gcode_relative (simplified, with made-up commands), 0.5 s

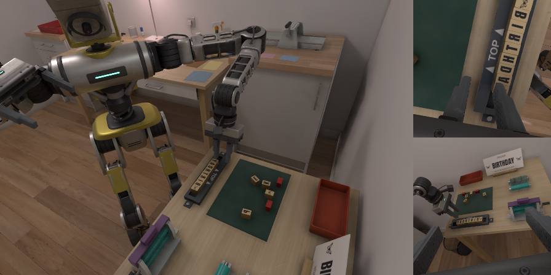R 330 -123 361, 53 71 -46, 74 -66 -15, 110. L 379 260 66, 12 -17 -98, -79 -62 1, 31. Base. Camera 885 39 605, -73 25 -64, 39 92 -8

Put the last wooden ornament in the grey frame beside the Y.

T2 G91 G1 X98.5 Y46.4 Z2.5 A-16.0 B-12.3 C2.4 S30.7
